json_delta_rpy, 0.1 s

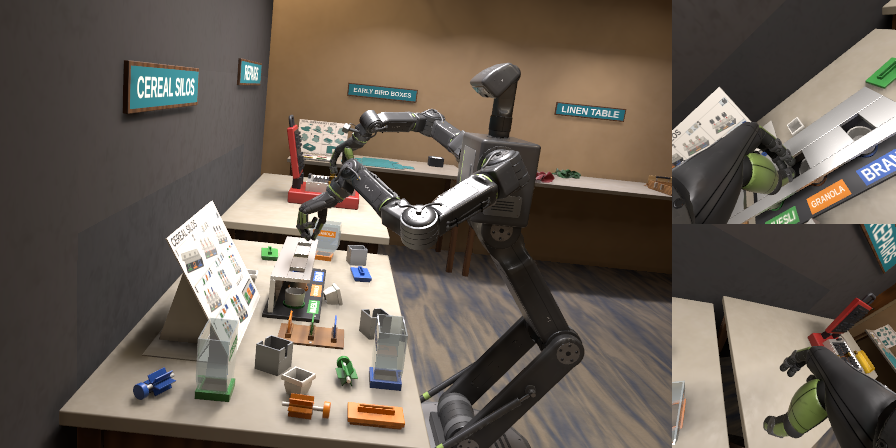R 470 -402 293, -1 0 -100, 70 -72 -1, 68, tips 15 5 125, 24 88 126, 6 88 125, -10 40 66, -22 39 60. L 549 133 175, 0 -1 -100, -100 1 0, 0, tips 15 -39 124, 24 -53 126, 6 -53 126, -10 -40 66, -21 -39 59. Base. Camera 502 1838 605, -1 -97 -22, -99 -1 10

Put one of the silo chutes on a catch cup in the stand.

{"left": {"position": {"x": -1.7, "y": 0.7, "z": -0.5}, "rotation": {"roll": 0.8, "pitch": -0.7, "yaw": -1.3}, "grip": 0.26, "thumb": {"thumb_x": -0.5, "thumb_y": 12.2, "thumb_z": 0.0}, "index": {"index_x": 0.6, "index_y": -13.2, "index_z": -0.3}, "middle": {"middle_x": 0.0, "middle_y": -11.9, "middle_z": -0.5}}}
